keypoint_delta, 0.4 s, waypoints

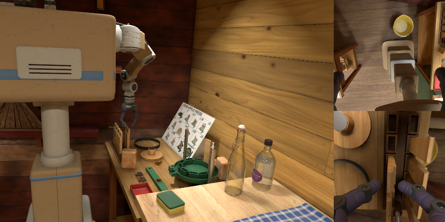R -198 501 1513, 0 100 0, -93 0 -36, 24, tips 0 -20 146, 0 20 146. L -658 -18 1306, 0 100 0, 94 0 33, 126, tips 0 75 146, 0 -74 147. Base. Camera 1476, 2 25 97, 100 -6 0

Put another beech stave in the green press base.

R500526501503500502495500499t500500500i500501500 L500500500500500500500500500 B500500500
